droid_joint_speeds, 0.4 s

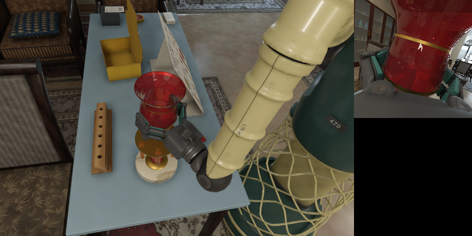R joints 134 -15 10 119 -84 -97 167, 642 -286 277, 17 -97 15, -98 -17 -2, 102. Torso joints 585. Base. Camera 850 91 747, -40 -52 -76, -84 53 7

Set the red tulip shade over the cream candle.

[0.00, 0.00, 0.00, 0.00, 0.00, 0.00, 0.00, 0.00, 0.000, 0.000, 0.000, 0.000]
